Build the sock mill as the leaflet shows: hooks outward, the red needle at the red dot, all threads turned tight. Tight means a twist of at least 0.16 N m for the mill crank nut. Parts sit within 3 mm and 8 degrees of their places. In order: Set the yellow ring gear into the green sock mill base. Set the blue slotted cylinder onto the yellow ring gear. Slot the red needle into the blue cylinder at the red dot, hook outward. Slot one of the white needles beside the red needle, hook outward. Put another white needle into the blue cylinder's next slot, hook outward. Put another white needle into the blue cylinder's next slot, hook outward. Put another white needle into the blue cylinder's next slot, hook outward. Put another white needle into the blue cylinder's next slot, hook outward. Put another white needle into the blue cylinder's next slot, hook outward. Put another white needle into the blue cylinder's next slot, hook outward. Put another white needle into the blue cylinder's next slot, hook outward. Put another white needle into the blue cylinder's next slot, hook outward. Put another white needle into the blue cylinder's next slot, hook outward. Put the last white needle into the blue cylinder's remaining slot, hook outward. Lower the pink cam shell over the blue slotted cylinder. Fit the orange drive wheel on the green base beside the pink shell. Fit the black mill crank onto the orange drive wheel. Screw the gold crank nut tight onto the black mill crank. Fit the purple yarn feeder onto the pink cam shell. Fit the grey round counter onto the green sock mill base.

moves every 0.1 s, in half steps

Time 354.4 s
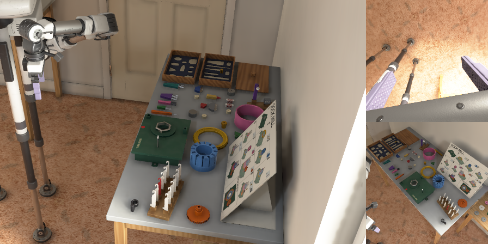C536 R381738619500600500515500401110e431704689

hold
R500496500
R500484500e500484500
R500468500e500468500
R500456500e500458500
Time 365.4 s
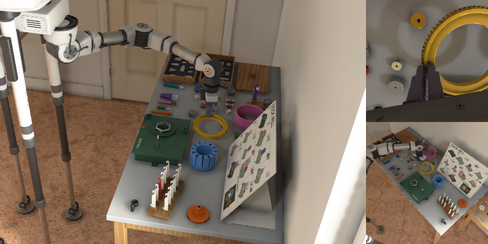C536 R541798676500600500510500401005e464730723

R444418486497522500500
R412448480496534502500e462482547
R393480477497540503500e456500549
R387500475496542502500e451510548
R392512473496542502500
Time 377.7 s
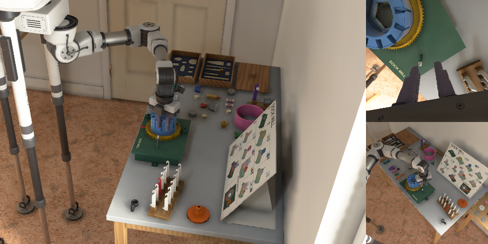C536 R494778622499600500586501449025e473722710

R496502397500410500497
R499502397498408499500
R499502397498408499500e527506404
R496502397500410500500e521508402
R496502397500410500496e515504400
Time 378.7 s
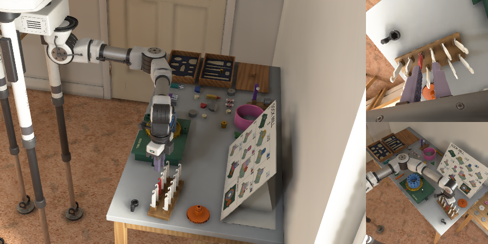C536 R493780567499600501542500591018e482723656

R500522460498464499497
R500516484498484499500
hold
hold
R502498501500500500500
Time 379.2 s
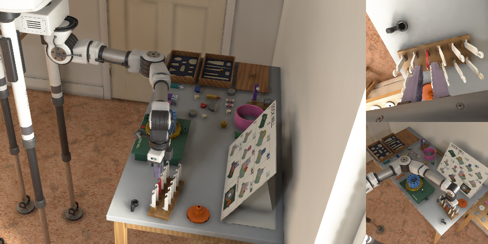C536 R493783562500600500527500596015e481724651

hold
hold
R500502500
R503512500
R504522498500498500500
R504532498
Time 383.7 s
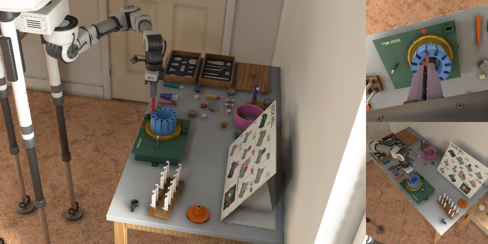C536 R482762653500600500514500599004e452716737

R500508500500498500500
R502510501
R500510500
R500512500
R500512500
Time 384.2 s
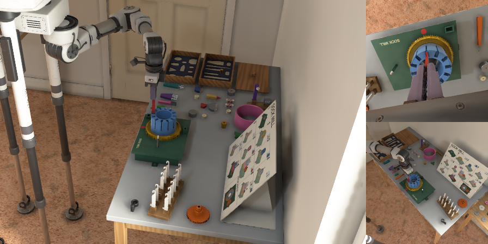C536 R482764653500600500513500599004e452717737

R500512500
R500510500498500499500
R500510500
R500512500
R500512500
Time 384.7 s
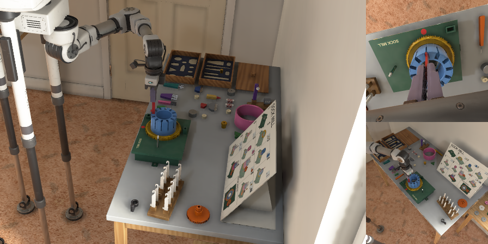C536 R482767653501600499513501599004e452719737

R500512500
R500510500
R500510500
R500512500
R500512500
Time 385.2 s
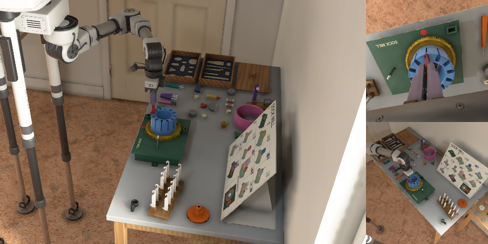C536 R482770653501600499513501599004e451720738

R500512500
R500512500
R500510500e500512500
R500510500
R500512500
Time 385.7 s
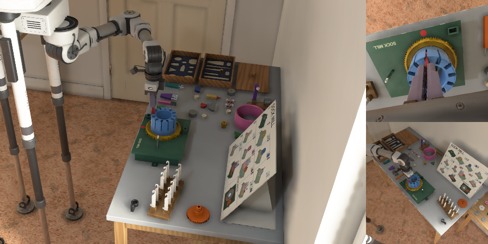C536 R482773653501600499513501599004e451723738

R500510500
R500506500
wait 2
R500500500500500500510
R500500500500500500506
hold
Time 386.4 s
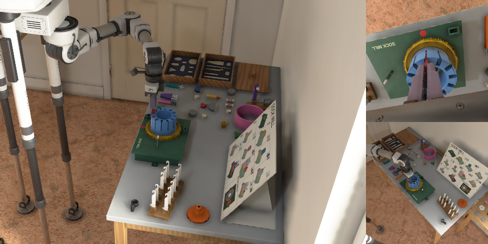C536 R482775653501600499513500599004e451723738

hold
hold
R500482500
R500460500
R504450483
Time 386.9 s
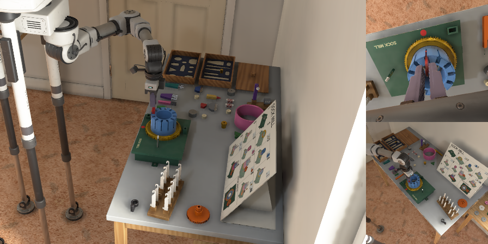C536 R482772653501600499513501599009e451721738

R512454458500502500503
R518476426502504501503
R525504400502506501500
R527522389500506500500
R528528387500506500500e567514400
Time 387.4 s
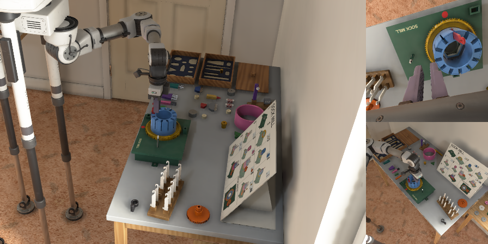C536 R487767632500600500517500599012e467716720

R528528387500506500500
R528530387498506499500
R531532387498506499500
R530532388500506500503
R527532392498506499500
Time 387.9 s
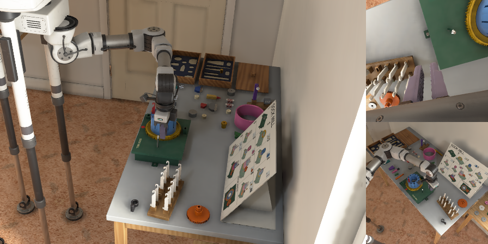C536 R495775602499600501522499597012e480719690

R526532399498506499500
R520532425
R512532455498502499500
R506522481498502499500
hold
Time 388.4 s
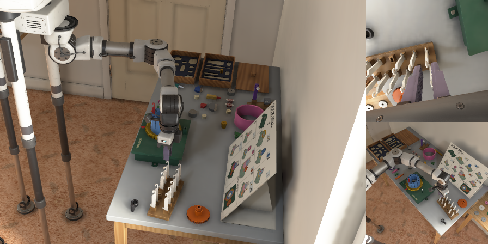C536 R500782585500600500526500597015e483723673

R502502501
hold
hold
hold
R500510500
R500520500
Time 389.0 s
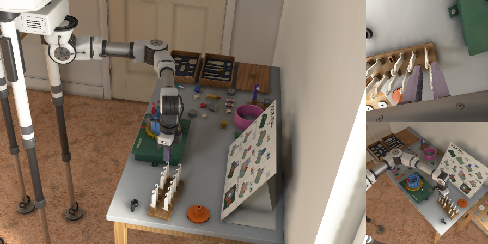C536 R500784585500600500526500597015e483723673

R500530500
R501536498
R500534500
R500526500
R498514499
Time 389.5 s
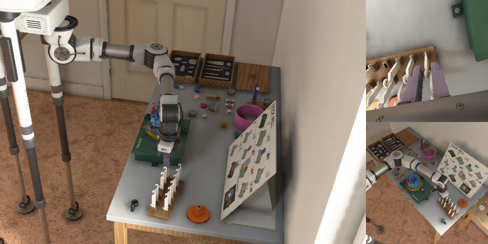C536 R500792585500600500526500597015e483727673

hold
hold
R500500500500500500484
hold
hold
hold
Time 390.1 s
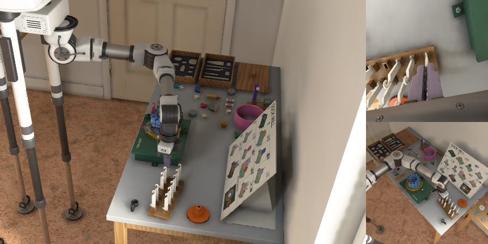C536 R500792585500600500526500597004e483727673

hold
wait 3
R500478500e500498503
R499456504
R496440523500502500500
R492432546500506500500
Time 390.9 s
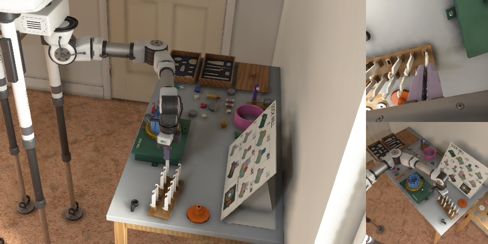C536 R499783588500600500527500596004e483725675

R486432572500512500500
R482434595500516500500
R479438608502516501500
R477438610502516501500
R476440608502516501500
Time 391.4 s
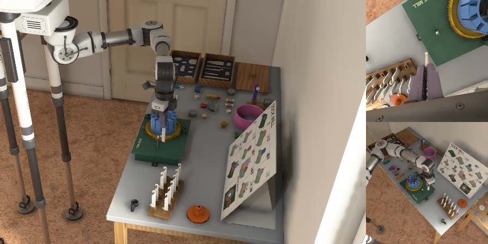C536 R494767611501600500539500592004e477716699

R477440610502518501500e455482599
R479440611502518501500e446474596
R479440611502516501500e435452594
R477440610502516501500e426452592
R477444607500518500500e416448586
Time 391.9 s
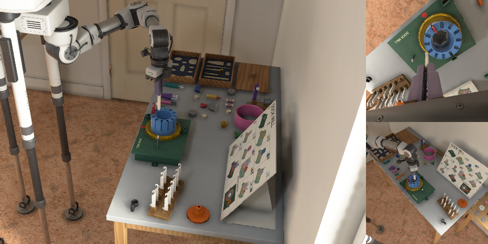C536 R487749644501600500554500584004e461706726

R481474599499516502500e418472577
R484508586500514503500e431504565
R490546552502508501500e462528538
R497570519
R500566503
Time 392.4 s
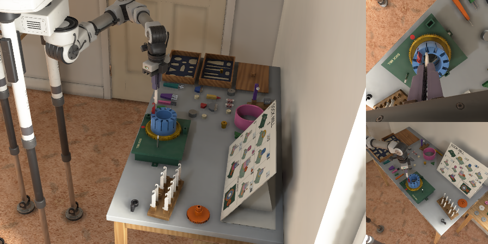C536 R484755658500600500561500579004e447707740

R500546500
R500522500
R500506500
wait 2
R500502500
R500506500498502499500
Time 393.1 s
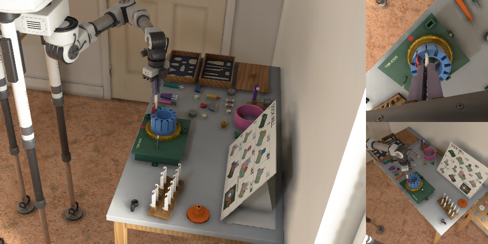C536 R484761659500600500561500579004e447710740

R500510500
R500512500
R500512500
R500512500
R500512500
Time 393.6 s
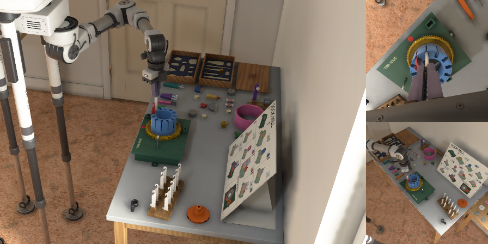C536 R484765659501600499562500579004e447712741

R500510500
R500510500
R500512500
R500512500
R500510500
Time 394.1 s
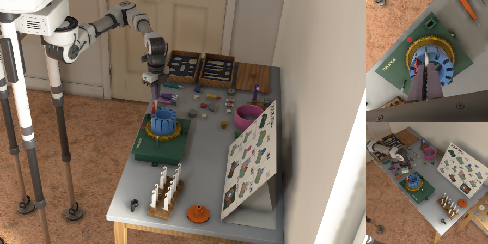C536 R484768659501600499562500579004e447714741

R500510500
R500512500
R500512500
R500512500
R500512500
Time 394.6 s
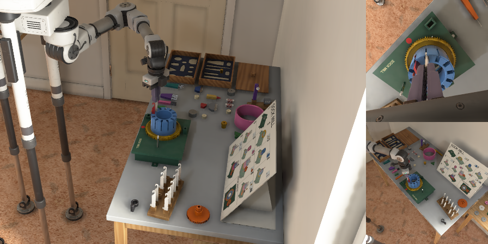C536 R484771659501600499562500579004e447715741

R500512500
R500510500
R500510500
R500512500
R500512500
